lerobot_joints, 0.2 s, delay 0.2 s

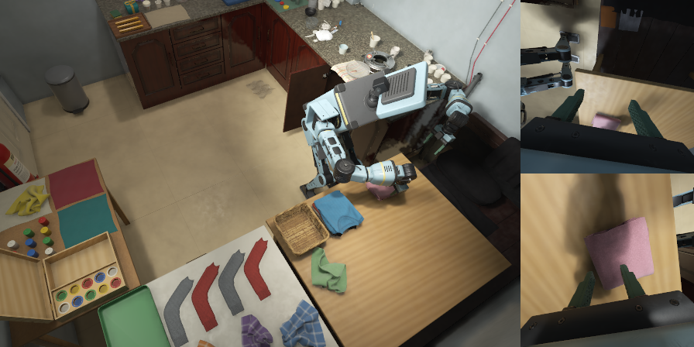R joints 126 18 -87 85 99 -95 -16, 528 -54 830, -15 2 -99, -98 11 15, 46. L joints 136 73 -86 121 113 -86 -40, 430 283 908, 0 -34 -94, 100 0 0, 79. Torso joints 278. Base. Camera 1056 -1142 2361, -50 27 -83, 44 90 3
{"right_j1.pos": 125.5, "right_j2.pos": 18.4, "right_j3.pos": -87.0, "right_j4.pos": 85.2, "right_j5.pos": 98.7, "right_j6.pos": -95.3, "right_j7.pos": -16.3, "right_grip.pos": 42, "left_j1.pos": 136.0, "left_j2.pos": 72.6, "left_j3.pos": -85.8, "left_j4.pos": 120.6, "left_j5.pos": 113.2, "left_j6.pos": -85.9, "left_j7.pos": -40.1, "left_grip.pos": 72, "t1.pos": 278.2, "forward.pos": 0.0, "left.pos": 0.0, "turn_left.pos": 0.0}

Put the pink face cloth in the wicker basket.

{"right_j1.pos": 125.6, "right_j2.pos": 16.6, "right_j3.pos": -87.0, "right_j4.pos": 82.7, "right_j5.pos": 98.0, "right_j6.pos": -96.4, "right_j7.pos": -23.0, "right_grip.pos": 42, "left_j1.pos": 136.0, "left_j2.pos": 72.6, "left_j3.pos": -85.8, "left_j4.pos": 120.6, "left_j5.pos": 113.2, "left_j6.pos": -85.8, "left_j7.pos": -40.1, "left_grip.pos": 72, "t1.pos": 278.2, "forward.pos": 0.0, "left.pos": -0.2, "turn_left.pos": 0.0}
